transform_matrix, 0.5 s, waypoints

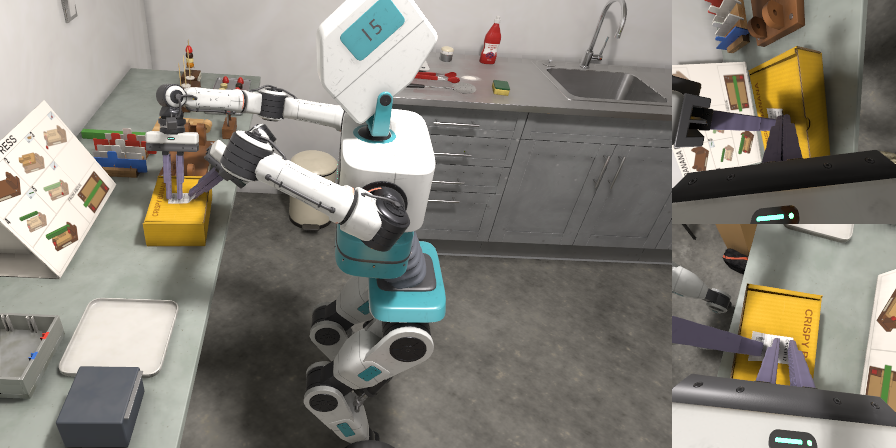R 581 -50 941, -4 38 -92, 99 14 1, 16. L 530 -65 942, 71 -1 -70, -70 -9 -71, 0. Base. Camera 171 1138 1750, -2 -81 -59, -100 -3 8
right matrix: -0.129 0.991 -0.043 0.581 0.916 0.135 0.378 -0.050 0.380 0.009 -0.925 0.941; gripper: 0.016
left matrix: 0.059 -0.700 0.712 0.530 -0.996 -0.092 -0.008 -0.065 0.071 -0.708 -0.702 0.942; gripper: 0.000
base: 0.000 0.000 0.000

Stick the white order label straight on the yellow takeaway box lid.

right matrix: -0.147 0.989 0.002 0.580 0.915 0.136 0.379 -0.050 0.375 0.058 -0.925 0.936
left matrix: 0.059 -0.701 0.711 0.534 -0.996 -0.092 -0.008 -0.064 0.071 -0.707 -0.704 0.945; gripper: 0.012
